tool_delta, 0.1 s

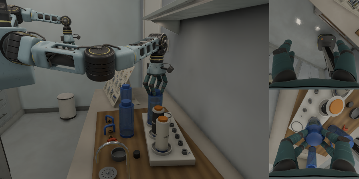R 96 257 756, 0 100 0, -76 0 -65, 32, tips 19 -23 131, 19 26 131, -19 26 131, -19 -26 131. L -467 145 1261, 0 100 0, 67 0 -74, 112, tips 19 66 131, 19 -66 131, -19 -66 131, -19 66 131. Base. Camera 470, 0 32 95, 100 0 0

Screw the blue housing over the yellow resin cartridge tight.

R500499500500500510494t500501500i500495500m500496500r500504500 L500500500 B500500500
